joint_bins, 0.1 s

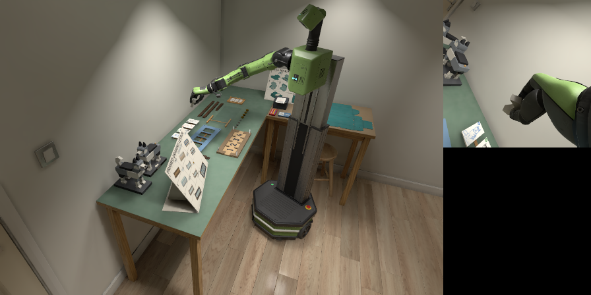R joints -7 61 109 -65 60, 493 -533 298, 23 -44 -87, 77 -47 44, 3, tips 16 34 124, 16 60 125, 7 45 63, -10 43 56. Torso joints 853. Base. Camera 1492 791 1072, -57 -59 -57, -73 68 2

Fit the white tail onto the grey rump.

135 123 120 120 128 0 128 128 128 128 128 128 128 128 128 128 128 128 128 128 128 128
